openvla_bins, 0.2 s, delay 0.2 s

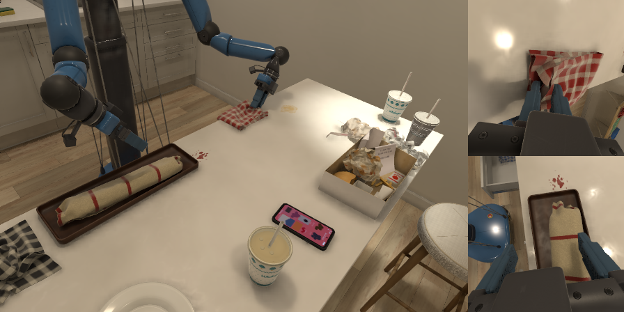R -286 -49 842, 41 40 82, 73 40 -56, 94. L 91 -207 1251, -43 90 8, -53 -18 -83, 19. Base. Camera 1560, 9 -77 -63

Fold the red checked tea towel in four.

128 128 128 128 128 128 255 136 122 135 140 136 118 53 128 128 128
